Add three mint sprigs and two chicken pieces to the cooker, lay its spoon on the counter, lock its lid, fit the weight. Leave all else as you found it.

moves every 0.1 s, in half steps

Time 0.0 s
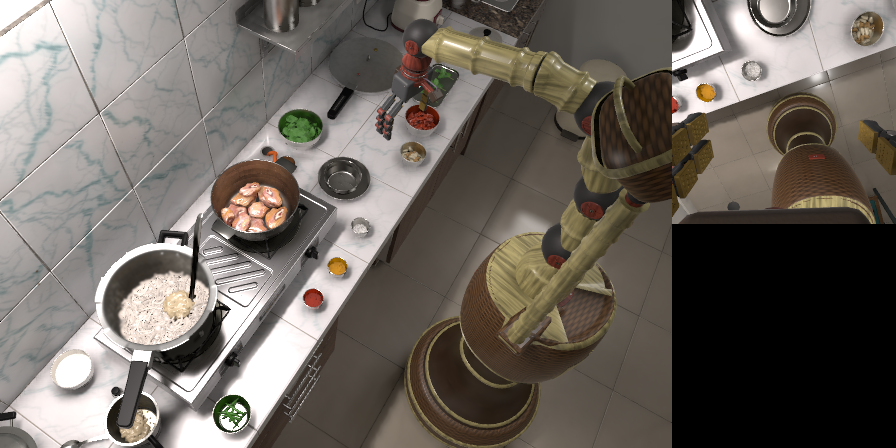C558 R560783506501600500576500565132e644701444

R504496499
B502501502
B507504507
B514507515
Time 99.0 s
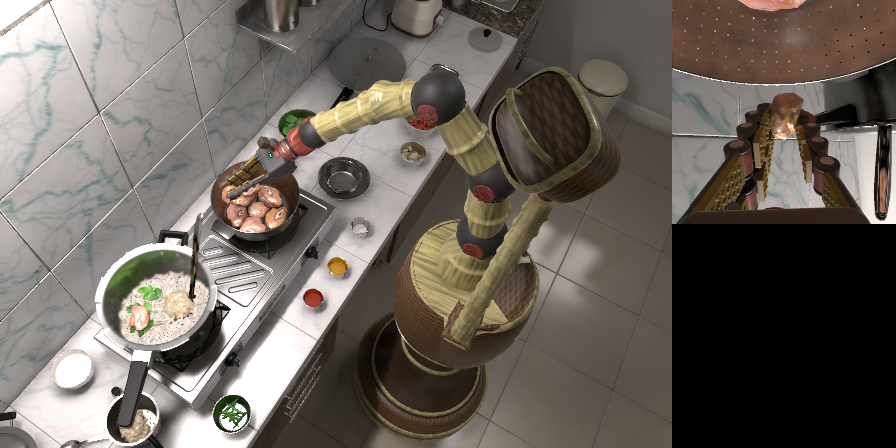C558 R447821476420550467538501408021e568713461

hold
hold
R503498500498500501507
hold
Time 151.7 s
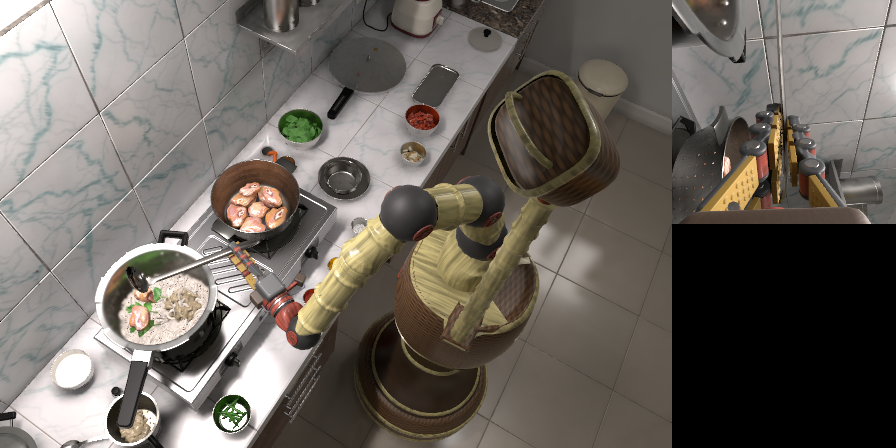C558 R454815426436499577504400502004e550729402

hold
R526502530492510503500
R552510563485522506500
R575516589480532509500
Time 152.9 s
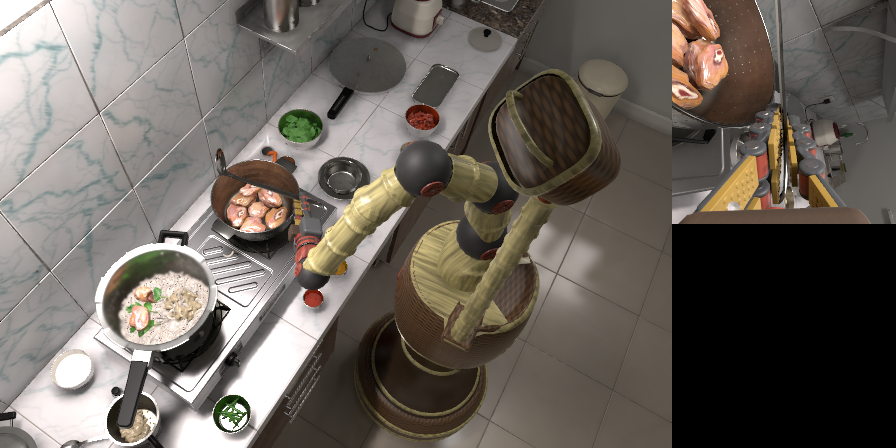C558 R497829476492529595531410530004e558720423

R593534606475540510500
R593538606474540511500
R593540603475540510500
R591540604475540510500
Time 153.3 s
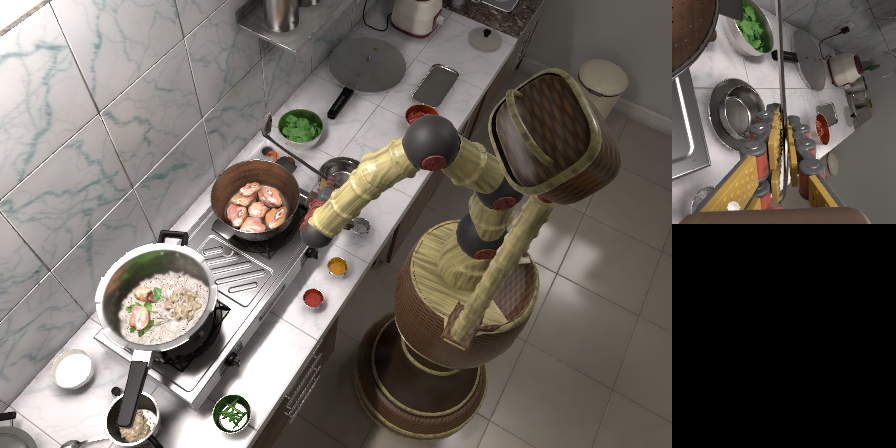C558 R516837498516547587547419535004e562717437

R591542604475540510500
R590544603475538510500
R589544601476538512500
R589546601476538512500
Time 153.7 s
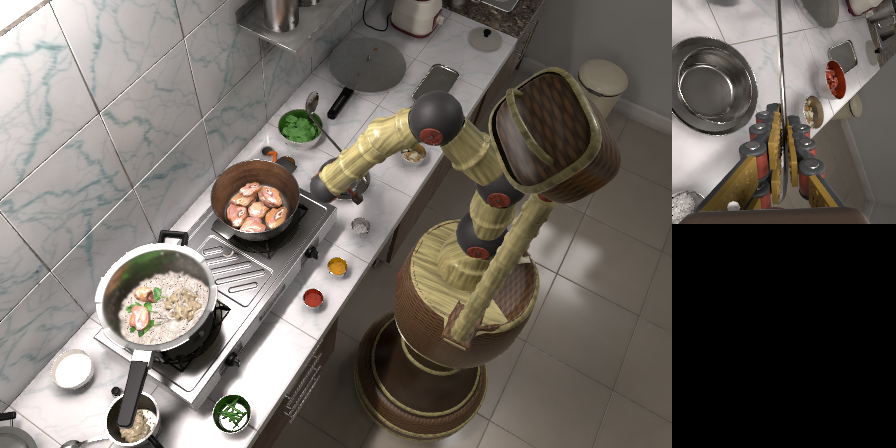C558 R535847519535563569562429533004e566716452

R589548601478538511500
R587550602478538511500
R586552601477538509500
R585552599477538509500
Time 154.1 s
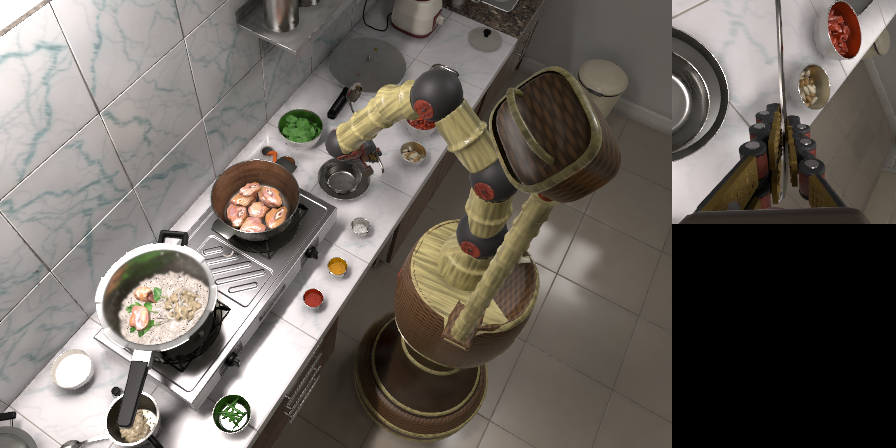C558 R554859539547577544575439526004e568720471

R583548596480536509500
R571538579484530509500
R552528559490522507500
R528512529497512502500
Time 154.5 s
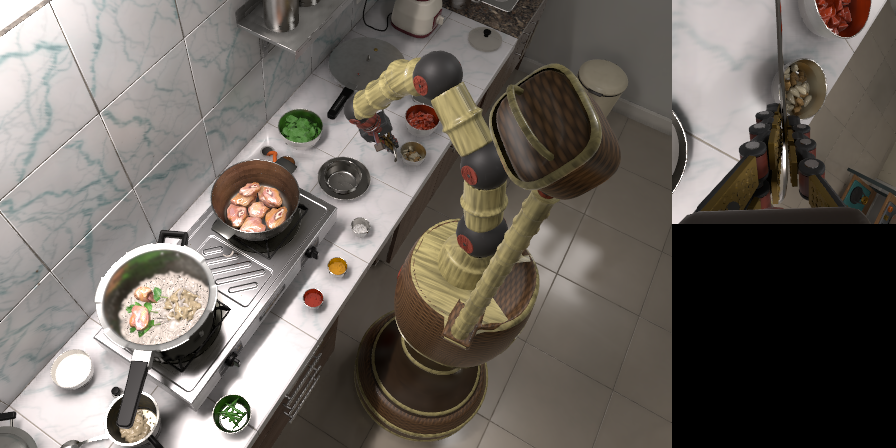C558 R568868556549584521584447515004e571726490

R509500506
Re488498514
hold
hold
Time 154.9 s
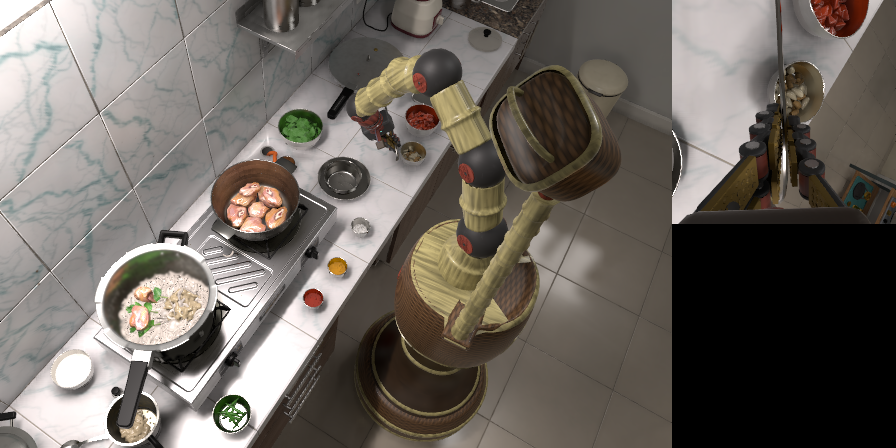C558 R569868557550584521584447514004e571726492

R503498500
hold
hold
hold
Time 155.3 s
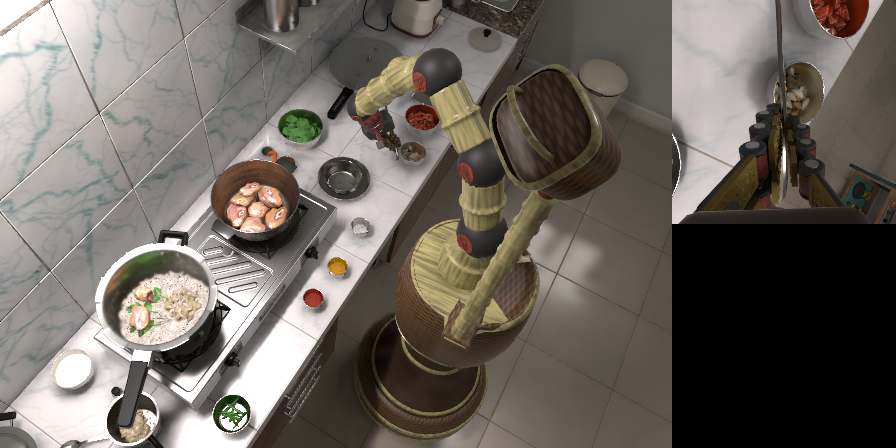C558 R569869557550584520584447514004e571726492

hold
hold
hold
hold
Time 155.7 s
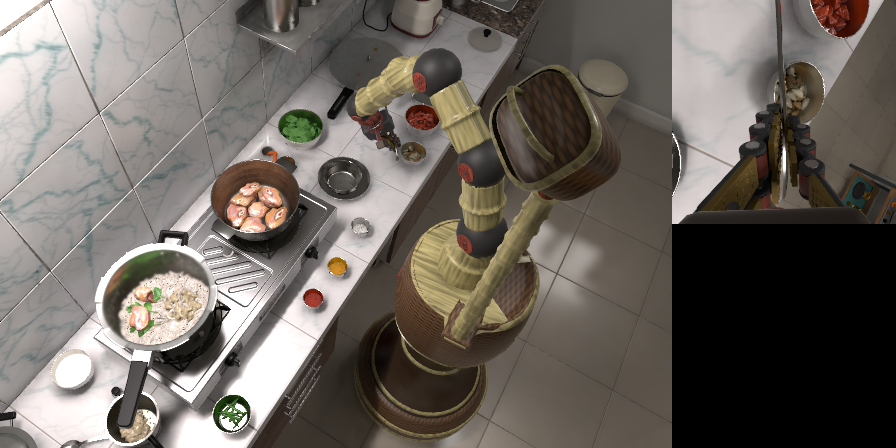C558 R569869557550584520584447514004e571726492

hold
hold
hold
hold
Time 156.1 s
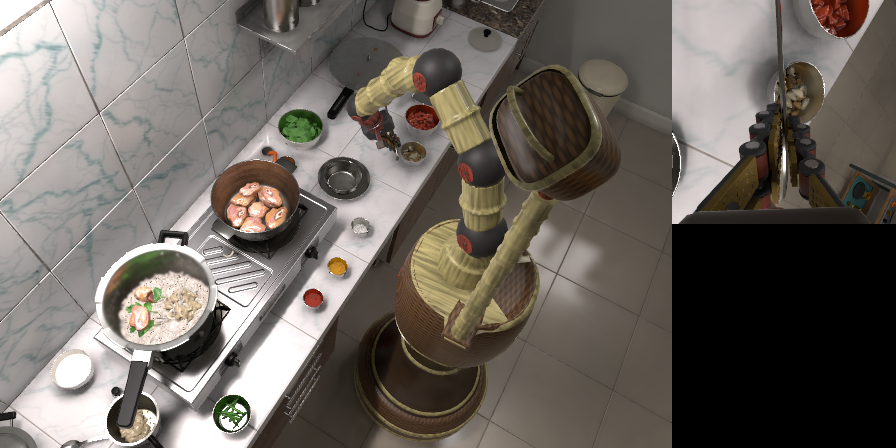C558 R569869557550584520584447514004e571726492

R500500497
R500524497
R500552497
R500572497
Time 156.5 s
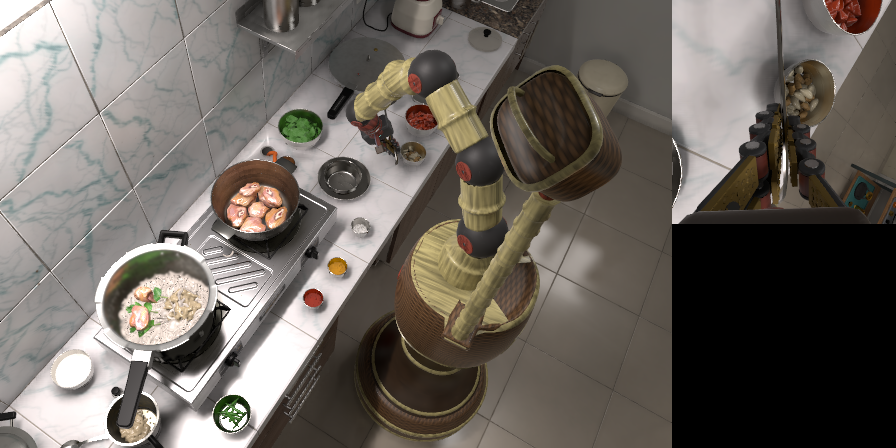C558 R569874557550584520584447514004e569730495

R499574498
R500560497
R502544496
R502532496
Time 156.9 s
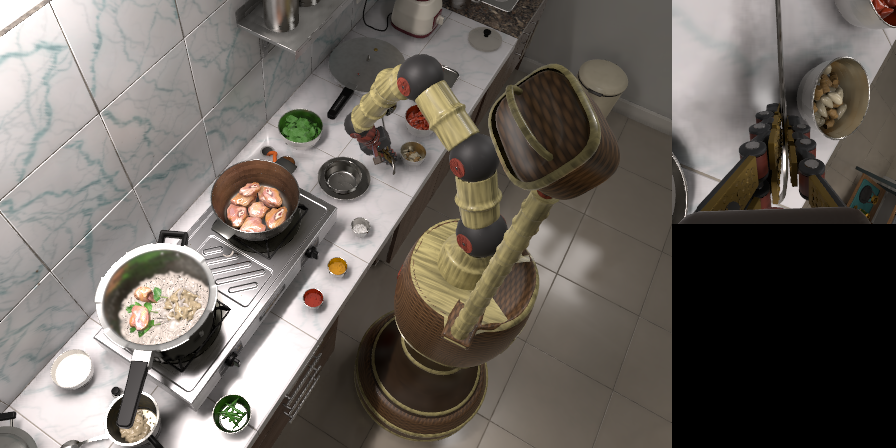C558 R569889557550584520584447514004e565739501

R502528496501500502516
R499514498
R500506497
hold
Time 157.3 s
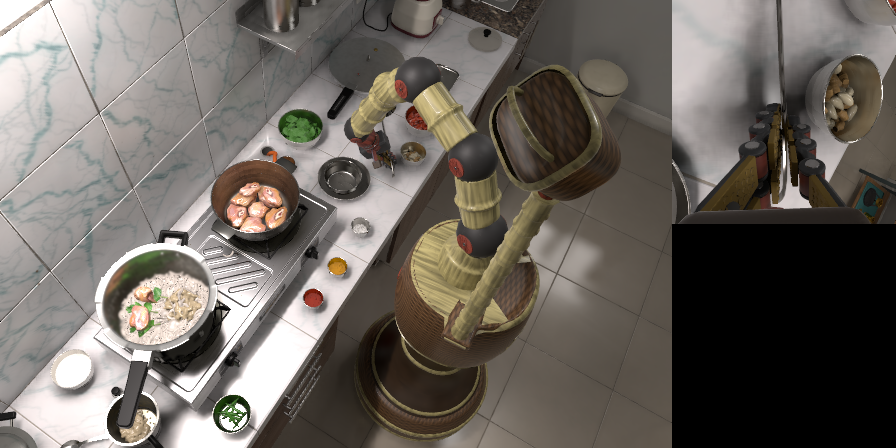C558 R569893557550584521584447513007e563742502

hold
hold
hold
hold
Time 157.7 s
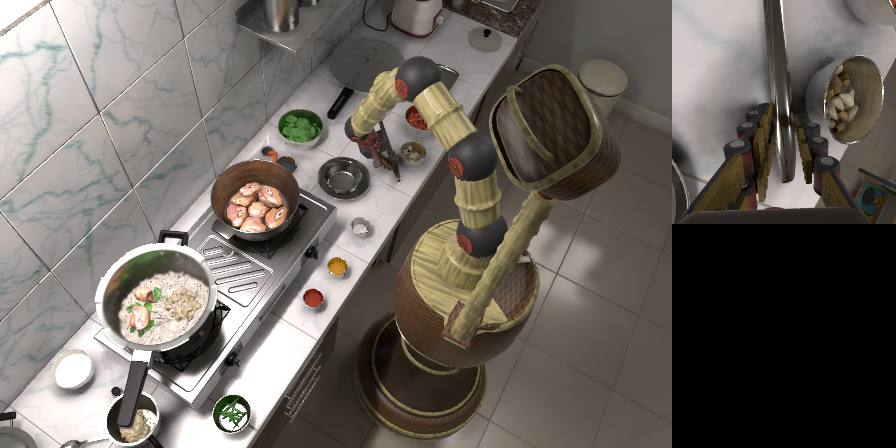C558 R569892557550584521584447514022e564742502

R499492496
R490474493
R479450488
R479424488
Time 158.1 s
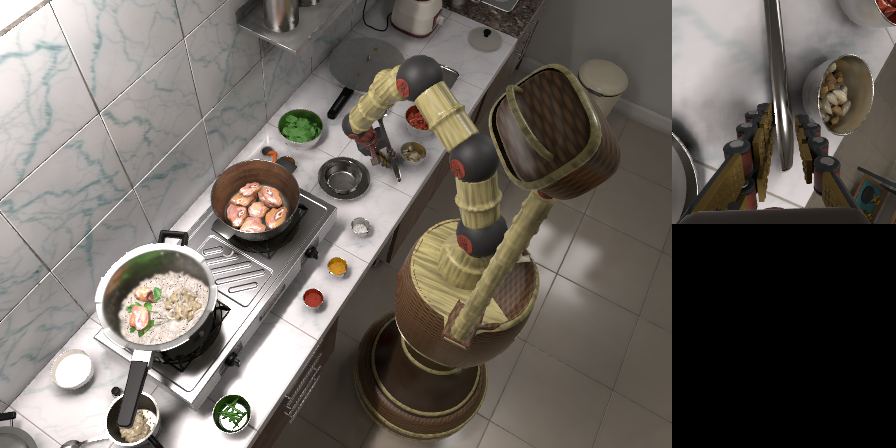C558 R566886556549584521584447514022e564739499

R486410490
R491410494
R495426496
R498456497
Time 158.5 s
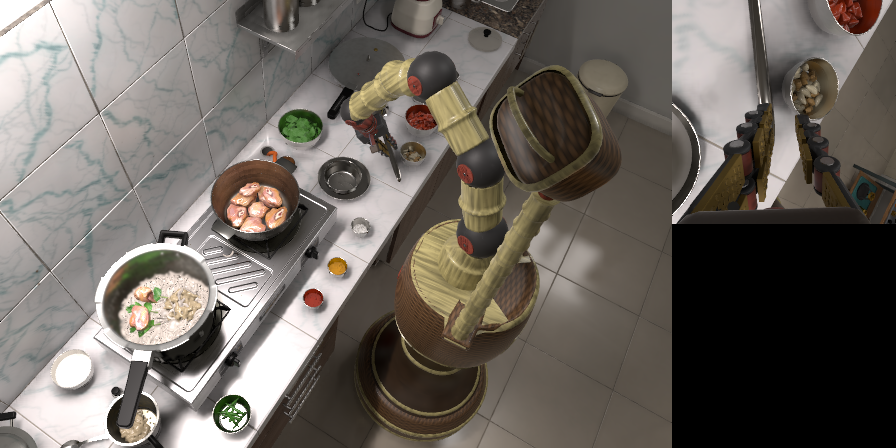C558 R564870555549585521584448514022e568728491

hold
R500496500
hold
Re487500509
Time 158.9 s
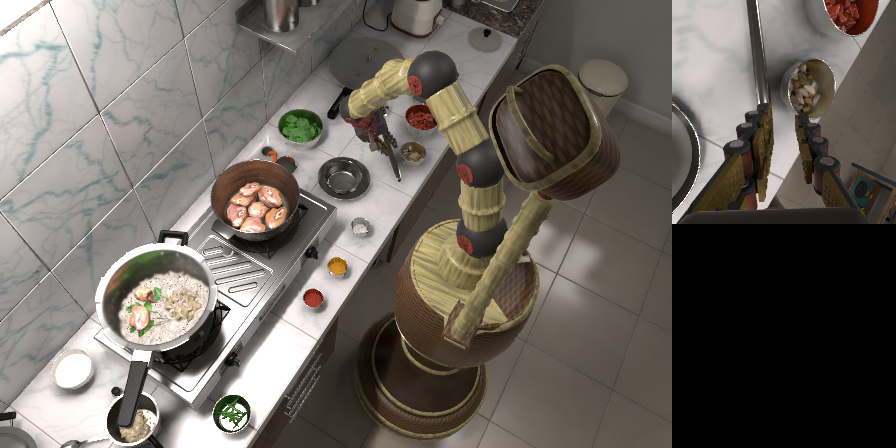C558 R564869555550584520584447514022e569727491

hold
R500496500499498498540
R493494517495486489540
R482492537488470479540
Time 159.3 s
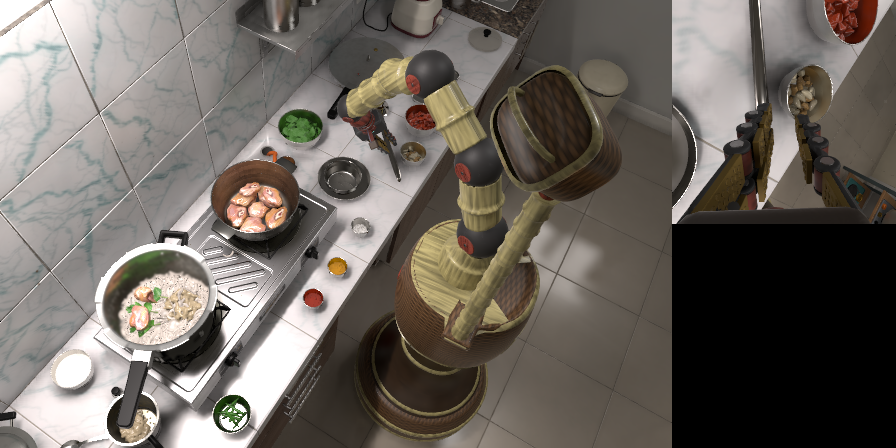C558 R563868558552582521580444521022e567728492

R474492553483460473540
R470490561482454468540
R471488562482452468540
R471486562482452468500
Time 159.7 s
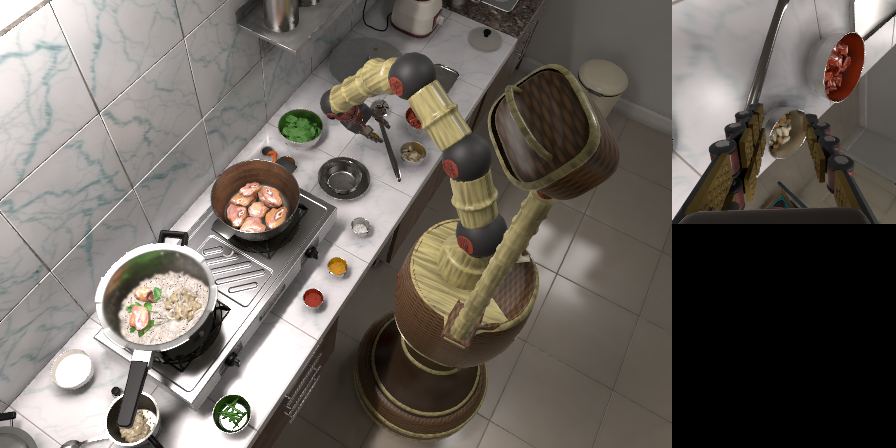C558 R557867572561574529554435553042e559735498

R471486562482452468500
R470488561481452467500
R468488562481452467500
R469488564482452468500
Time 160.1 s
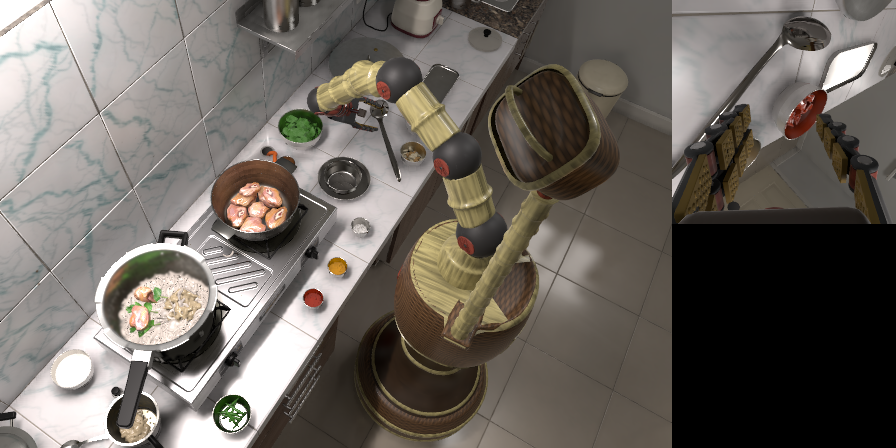C558 R550865586566564540516436575064e553743503

R469488564482450468500
R471488562482450468500
R468486562482450468500
R468486562482452468500
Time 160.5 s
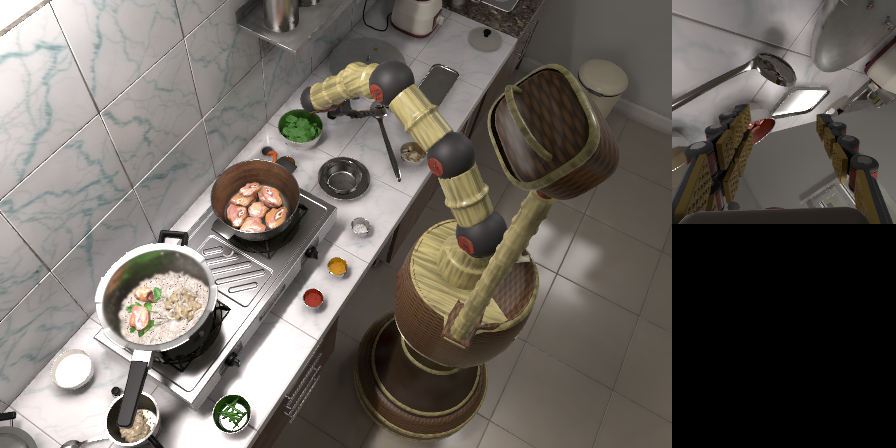C558 R545864598563557552479447583064e549749506

R468488562482452468500
R468488565482450468500
R468488565481450470500
R469488564481452470500
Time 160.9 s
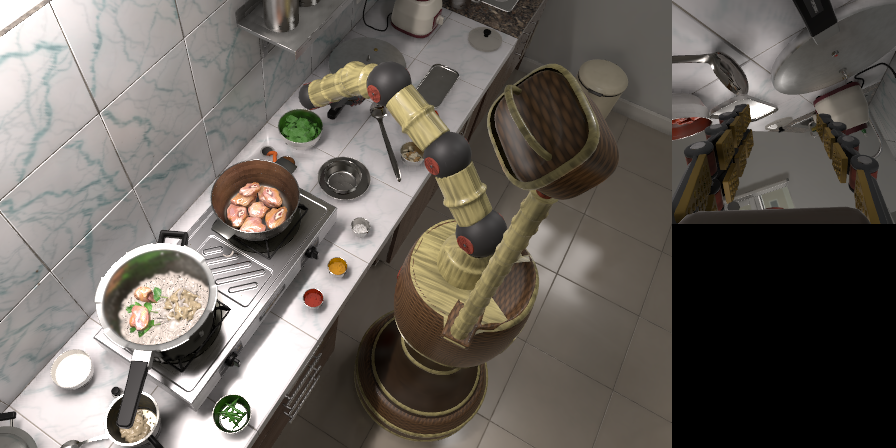C558 R537862614554552566438472573064e549753509

R468486562482450468500
R469488559481452470500
R473490551484458474500
R479488542489466481500
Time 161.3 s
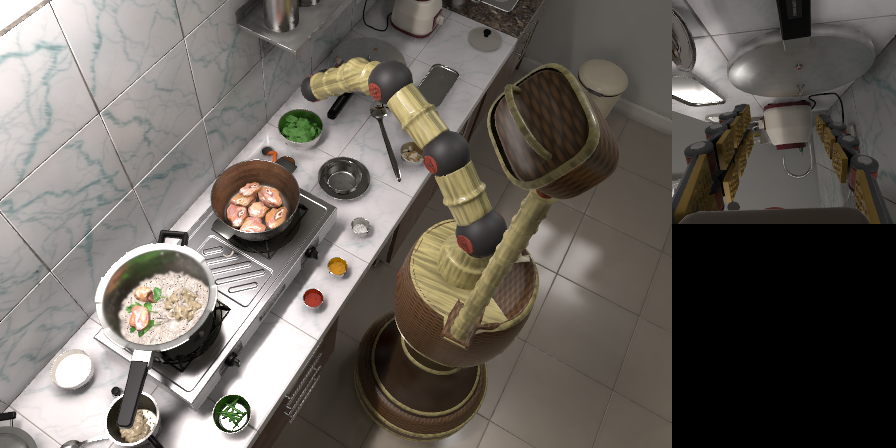C558 R531860627543551574415496552064e550755512

R490492520493480490500
R497494502498492497500
hold
hold
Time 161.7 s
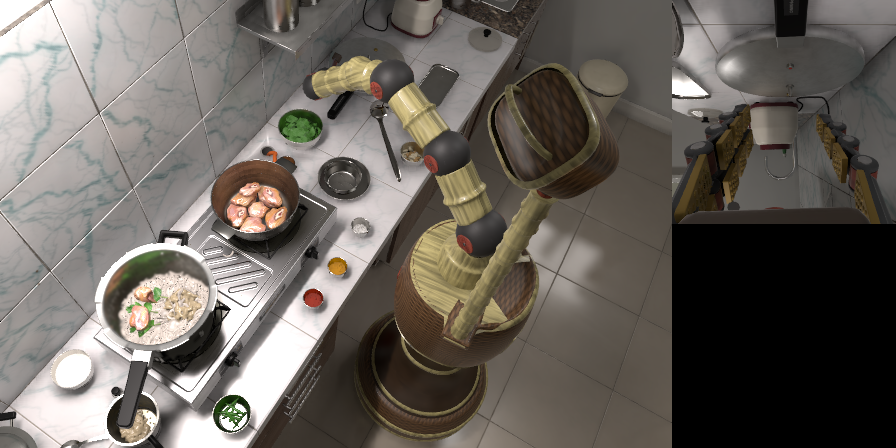C558 R530860628540552576412500547064e551755513

hold
hold
R500498497
R498498494
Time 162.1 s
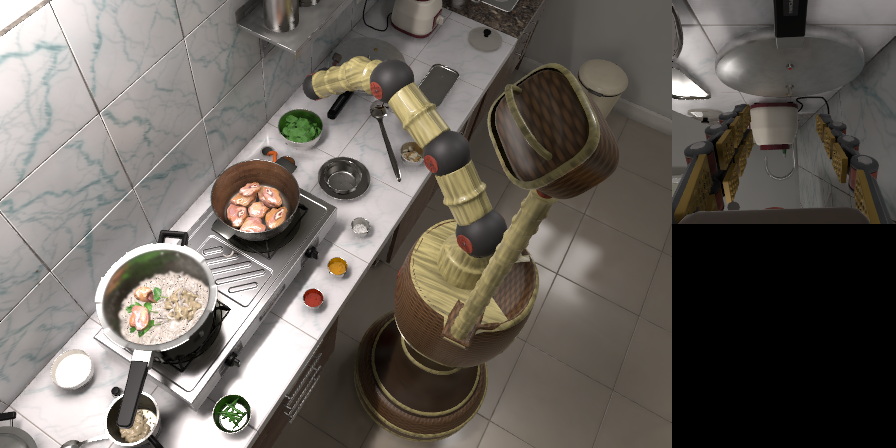C558 R530860628540552576412500547064e551755513

hold
hold
R500496497
hold
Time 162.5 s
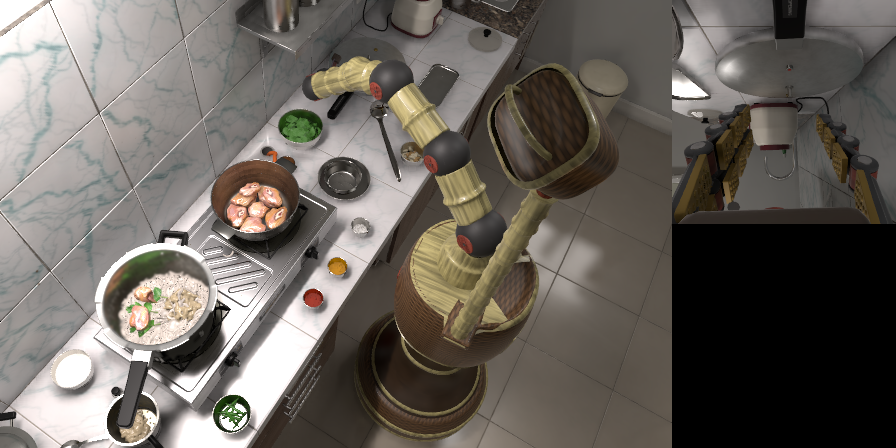C558 R529860628540552576412500547064e550755513

hold
hold
hold
hold
R502496496
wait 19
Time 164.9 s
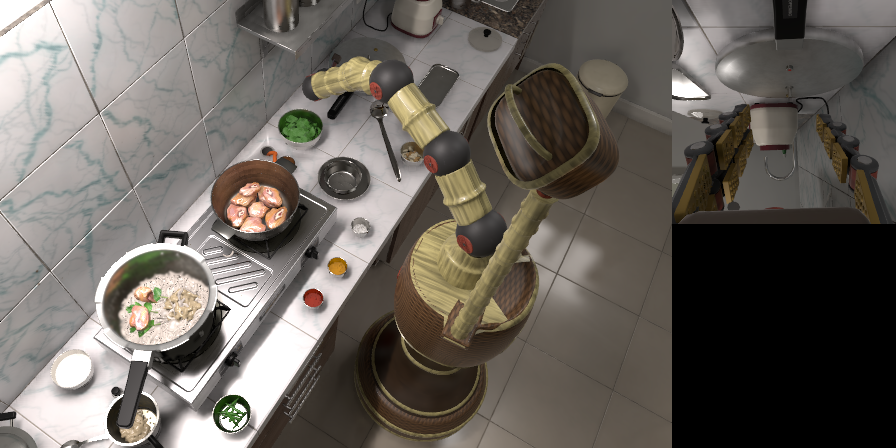C558 R529860628540552576412500547064e550755513

hold
hold
hold
hold
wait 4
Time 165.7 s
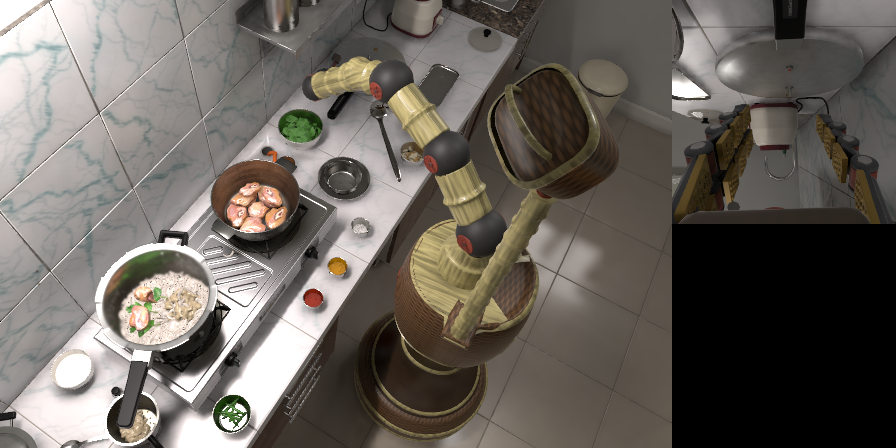C558 R529860628540552576412500547064e550755513

hold
hold
hold
hold
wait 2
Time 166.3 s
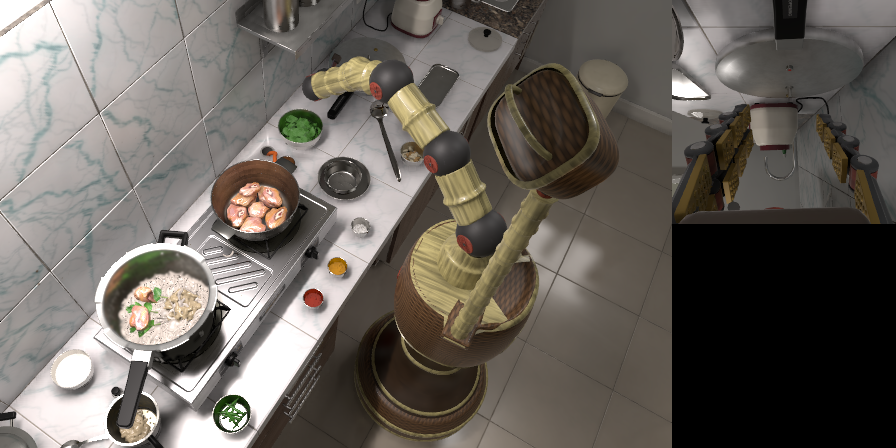C558 R529860628540552576412500547064e550755513

hold
hold
hold
hold
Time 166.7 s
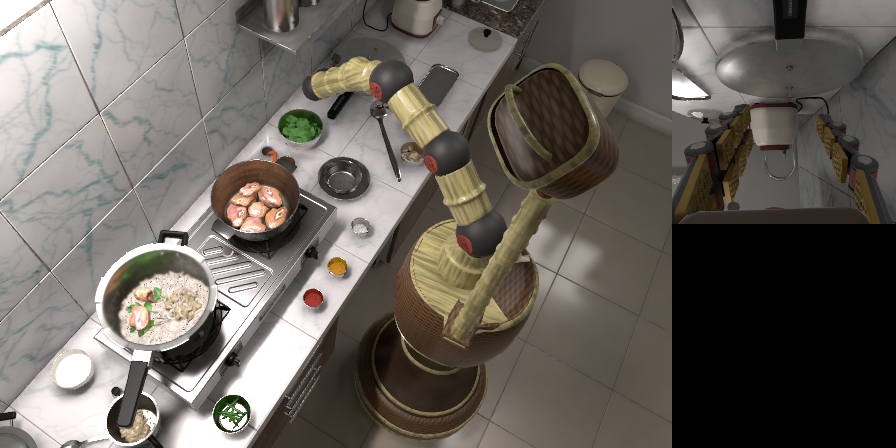C558 R529860628540552576412500547064e550755513

hold
hold
hold
hold
R502500499
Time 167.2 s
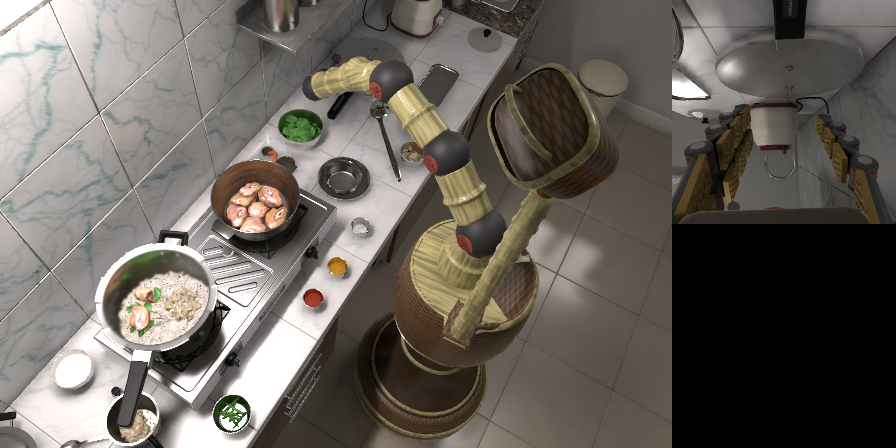C558 R529860628540552576412500547064e550755513

R503524508
R504554519
R506576530
R508580531
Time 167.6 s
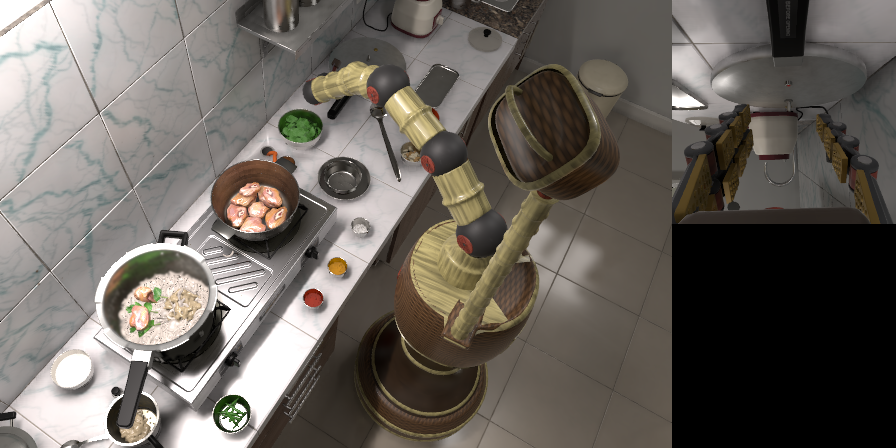C558 R530871632540552575412501547064e549764517

R509572526
R507562517
R506548513
R506542508
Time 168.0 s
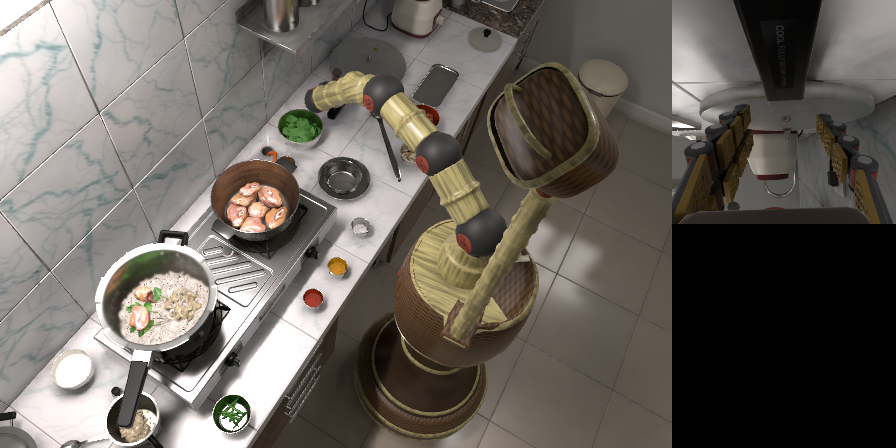C558 R531886637540552575412501547064e548777522

R504538509
R506536505
R504520502
hold
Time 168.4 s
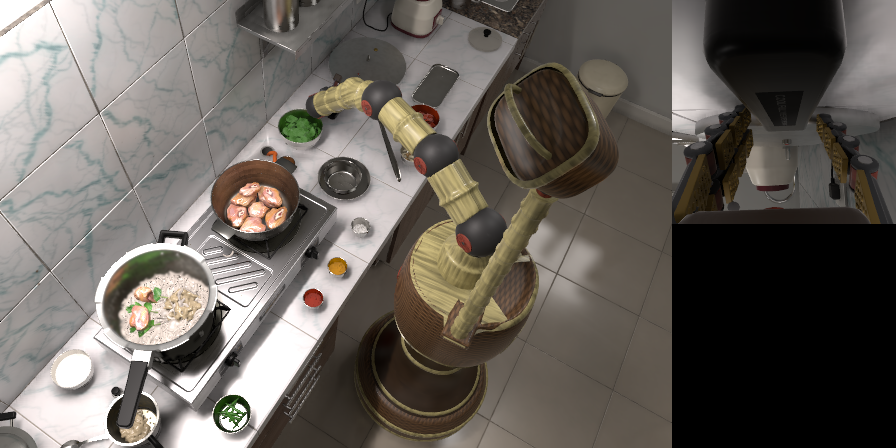C558 R532893639540551576412500547064e548784524

hold
R502500499500500500460
R502500499500500500460
R503500498500500503460
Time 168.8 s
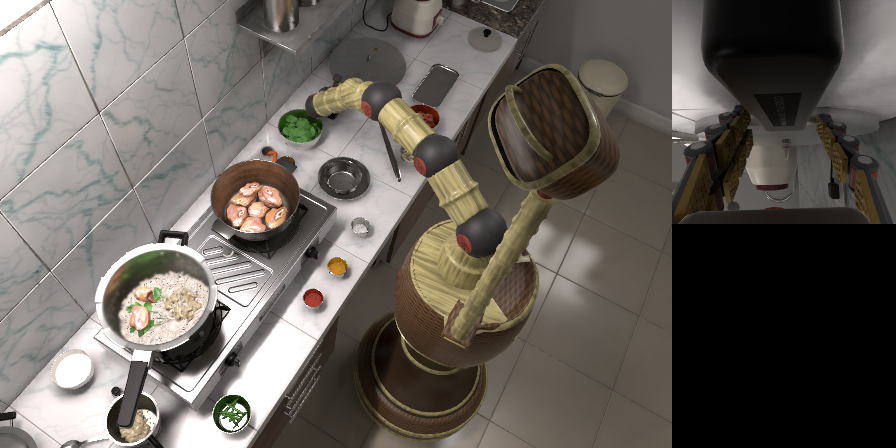C558 R532893639541551576412501547064e548784524

hold
hold
R499502498501498502460
R499502498501498502460
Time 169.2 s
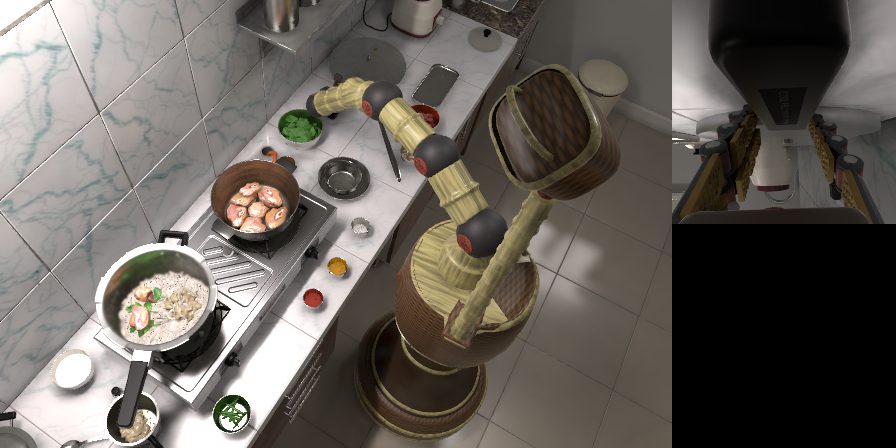C558 R532892639541552575412501547048e548784524

R500502497501500502460
R500502497501500502490
R500502497500500503490
R500500497501500502490
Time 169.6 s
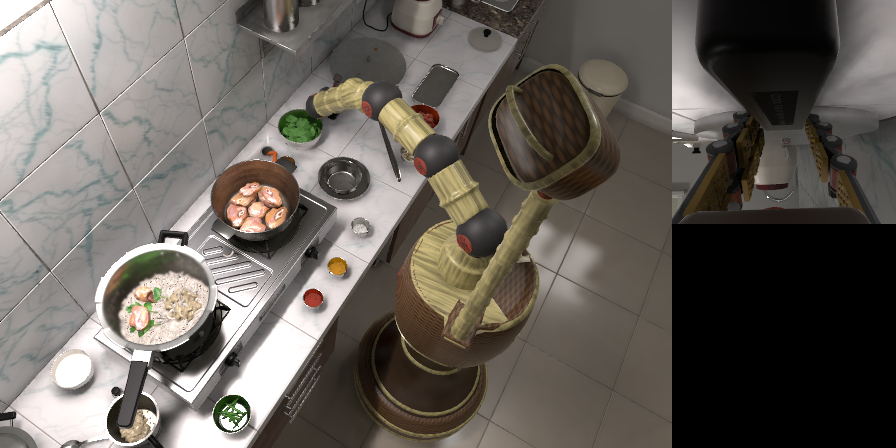C558 R532892639540551576412500547041e548784524

R500484497504500499500
R500466497509500496500
R502436499519500492500
R500412497526500489500
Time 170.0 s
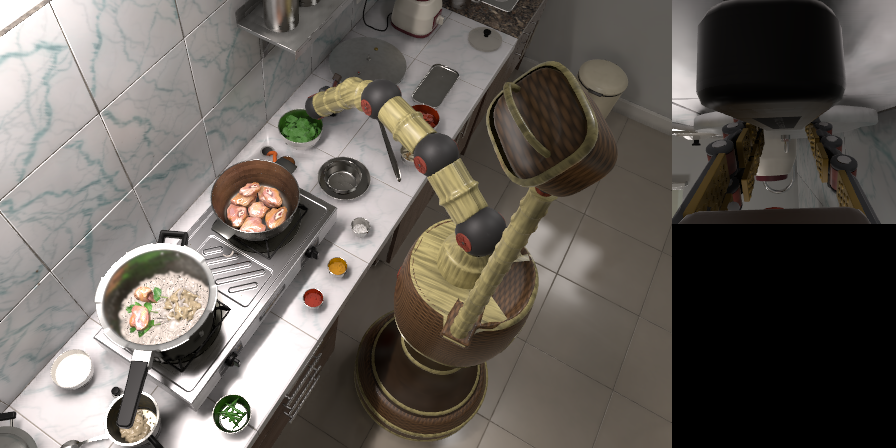C558 R532888639541546579411500546041e547782523

R501412494528500487500
R500422497525500487500
R499452498516500491500
hold
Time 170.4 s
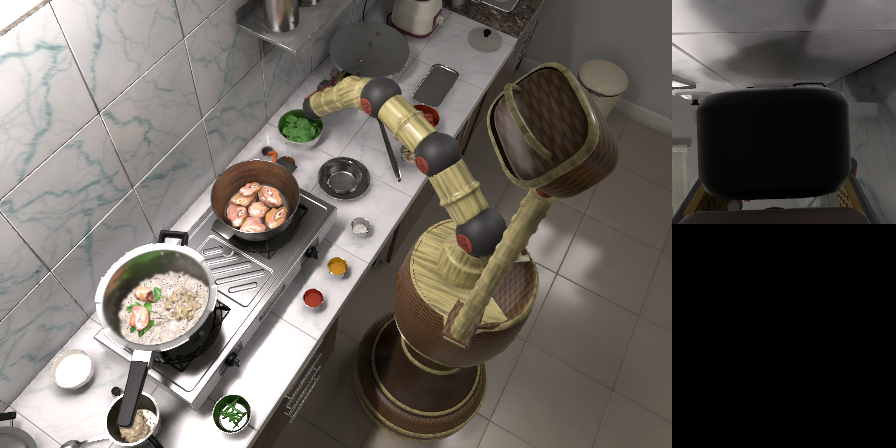C558 R532874639544532584411500546041e547777520

R502492499506500498500
hold
hold
hold
hold
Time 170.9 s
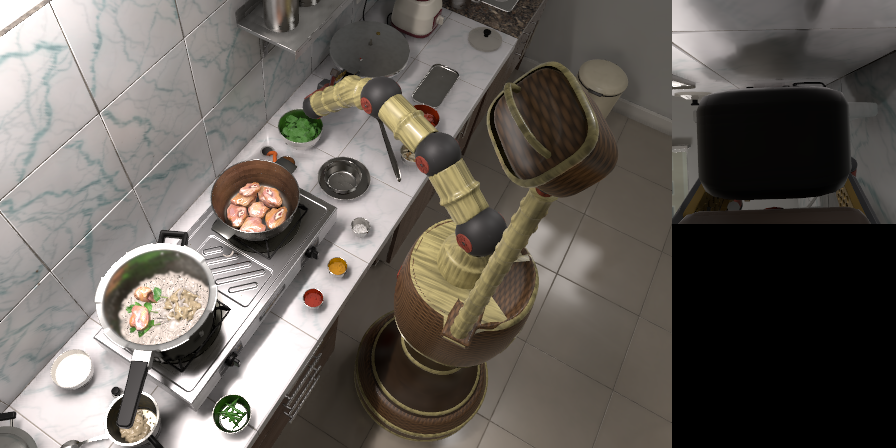C558 R532874639544532584411500546041e547777520

hold
hold
hold
hold
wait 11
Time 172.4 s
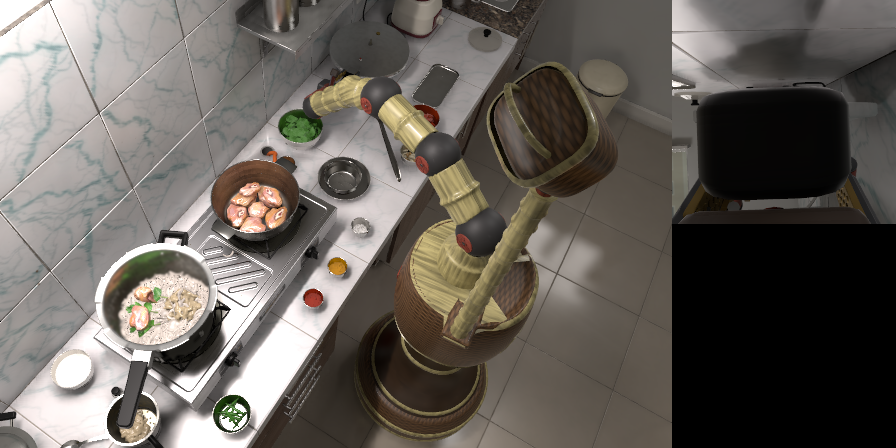C558 R532874639544532584411500546041e547777520

hold
hold
hold
hold
hold
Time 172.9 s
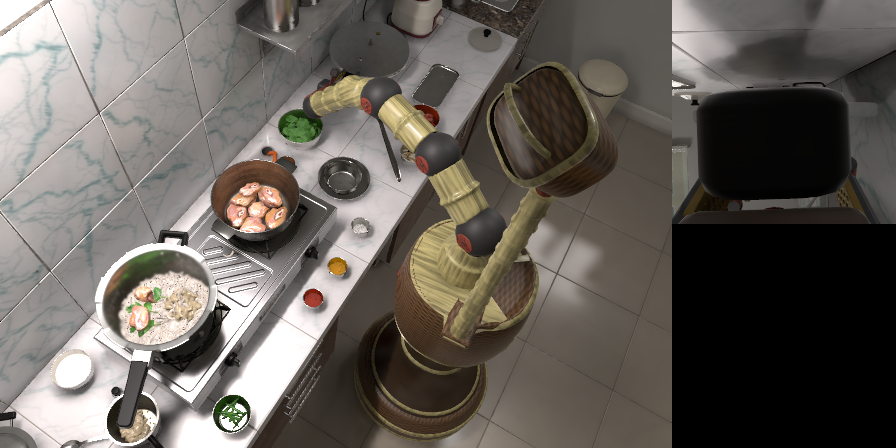C558 R532874639544532584411500546041e547777520

hold
hold
hold
hold
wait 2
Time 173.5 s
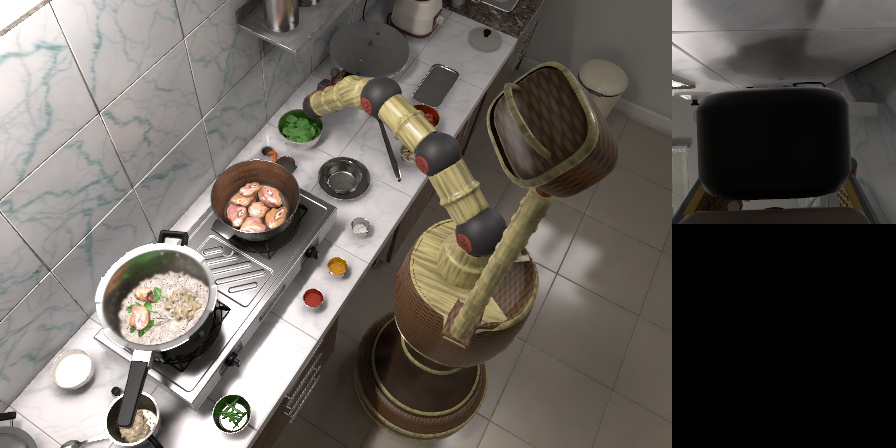C558 R532874639544532584411500546041e547777520

hold
hold
hold
hold
hold
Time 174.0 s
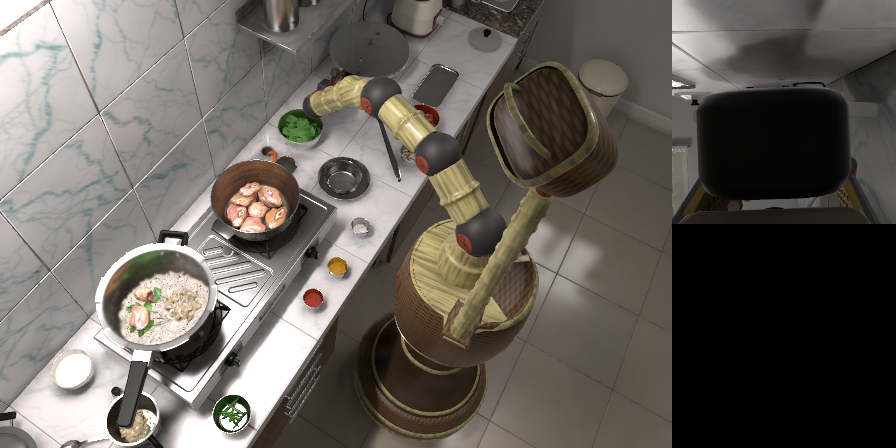C558 R532874639544532584411500546041e547777520

hold
hold
hold
hold
hold
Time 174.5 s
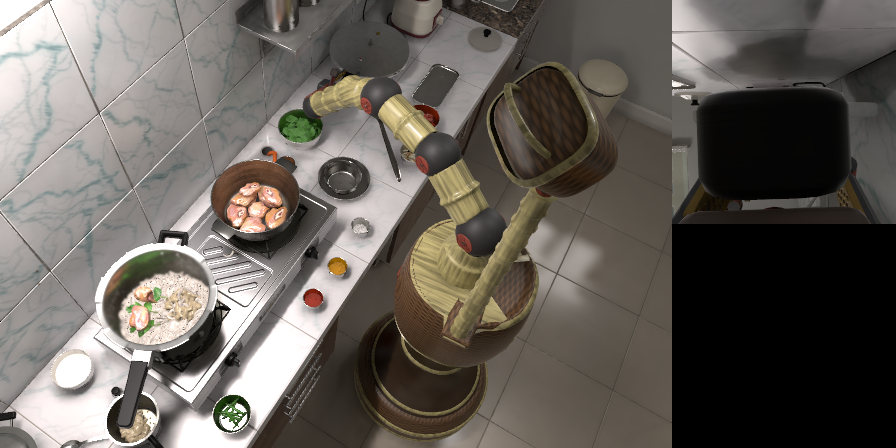C558 R532874639544532584411500546041e547777520

hold
hold
hold
hold
hold
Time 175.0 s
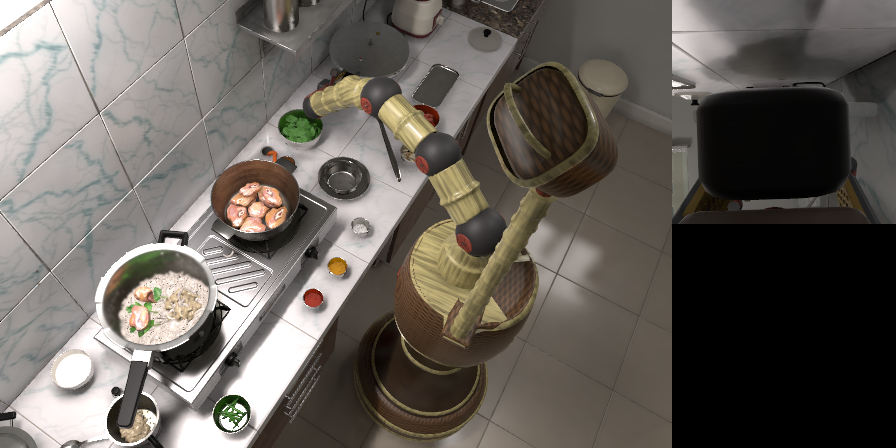C558 R532874639544532584411500546041e547777520

hold
hold
hold
hold
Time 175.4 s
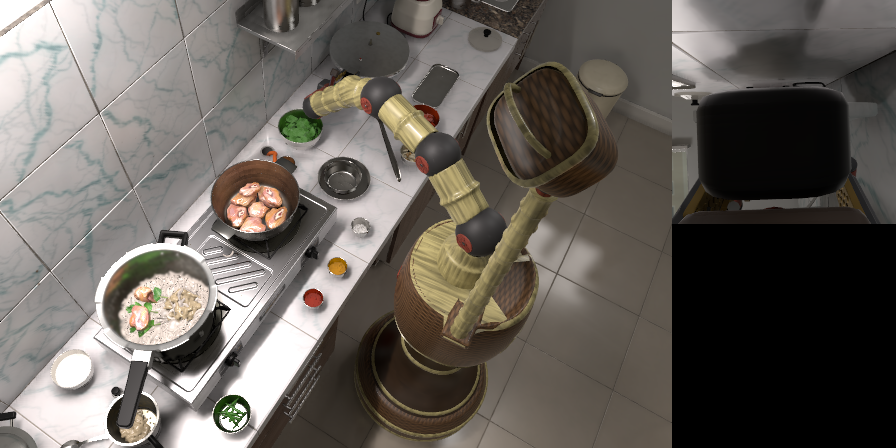C558 R532874639544532584411500546041e547777520

hold
hold
hold
hold
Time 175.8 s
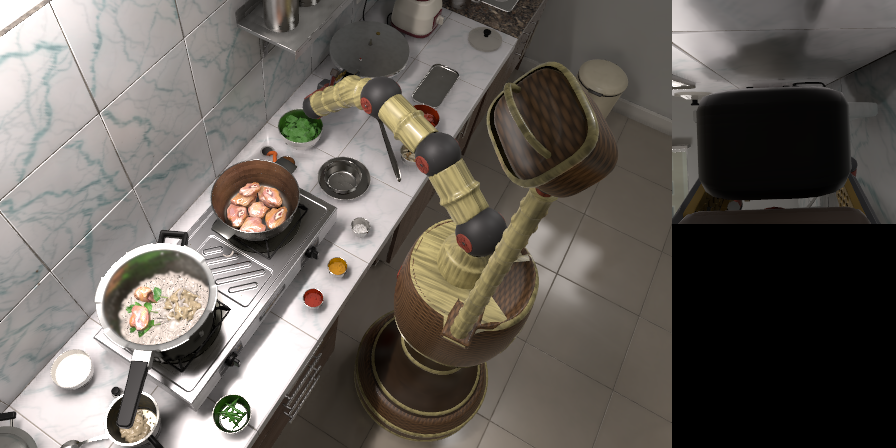C558 R532874639544532584411500546041e547777520

hold
hold
hold
hold
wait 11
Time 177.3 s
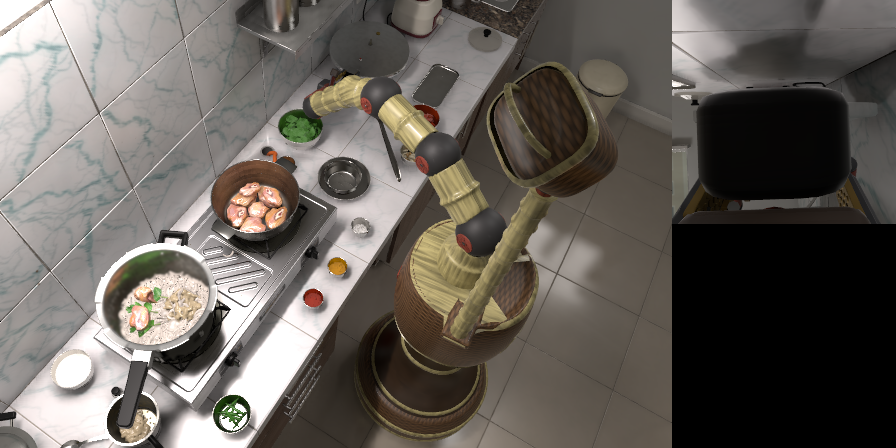C558 R532874639544532584411500546041e547777520

hold
hold
hold
hold
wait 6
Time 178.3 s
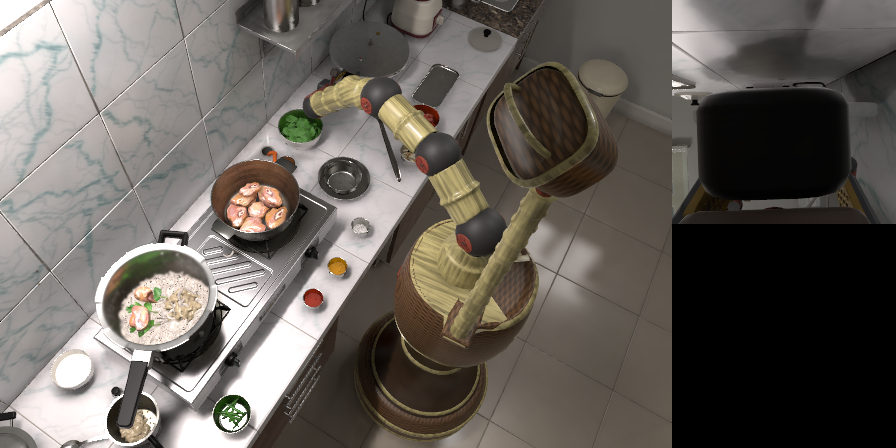C558 R532874639544532584411500546041e547777520

hold
hold
hold
hold
